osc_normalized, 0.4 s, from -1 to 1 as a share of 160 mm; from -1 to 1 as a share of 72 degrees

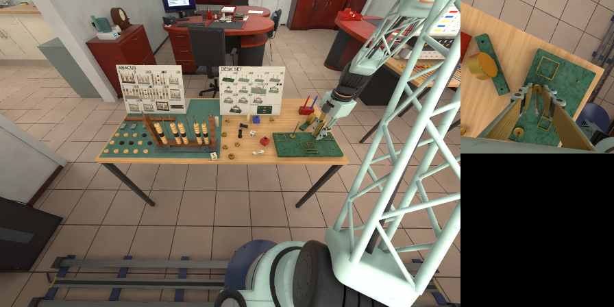R 710 -299 809, 0 0 -100, -96 -27 0, 29. Base. Camera 55 211 1447, 62 1 -79, 1 -100 0

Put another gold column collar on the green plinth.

[0.000, 0.000, -0.002, 0.000, 0.000, 0.000, 0.50, 0.000, 0.000, 0.000]
